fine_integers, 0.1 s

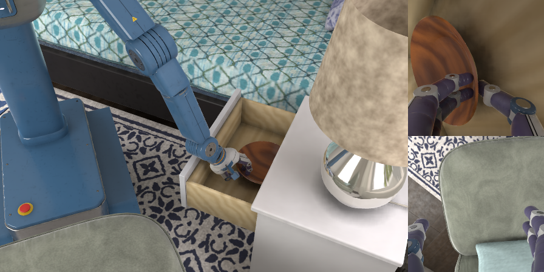R 659 -225 754, 0 0 -100, 0 100 0, 126, tips 0 -75 146, 12 74 147, -12 74 147. L 386 590 365, -6 59 -81, 7 -80 -59, 1, tips 0 7 145, 12 -12 146, -12 -10 146. Camera 1192 188 1459, -66 22 -72, 33 94 -1
65889,-22485,75443,5,-31385,-8,12610,0,-7488,14559,1152,7362,14675,-1151,7362,14675,38554,58969,36468,-25093,-1162,389,91,0,716,14458,1151,-1163,14606,-1152,-1007,14632

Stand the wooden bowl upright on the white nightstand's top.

65907,-22478,75434,5,-31401,-7,12610,0,-7487,14560,1151,7360,14675,-1151,7360,14675,38569,58990,36768,-25108,-1166,382,0,0,-808,13651,1151,60,14167,-1152,409,14021
